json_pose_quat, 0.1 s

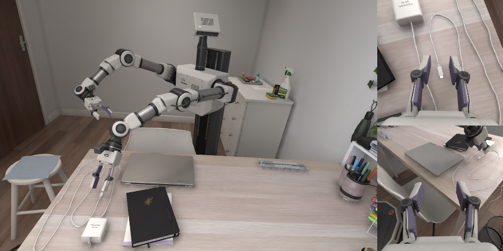R 677 -84 896, -4 96 -28, 100 4 0, 56. L 885 269 793, 60 33 -73, 47 -88 0, 32. Camera 1125 877 1353, -68 -59 -44, -68 72 8
{"right": {"position": [0.677, -0.084, 0.896], "rotation": [0.432, -0.555, -0.576, -0.416], "gripper": 0.056}, "left": {"position": [0.885, 0.269, 0.793], "rotation": [0.091, -0.902, -0.226, -0.357], "gripper": 0.032}}

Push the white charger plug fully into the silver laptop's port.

{"right": {"position": [0.678, -0.084, 0.896]}, "left": {"position": [0.882, 0.266, 0.764], "rotation": [0.094, -0.901, -0.232, -0.355], "gripper": 0.026}}
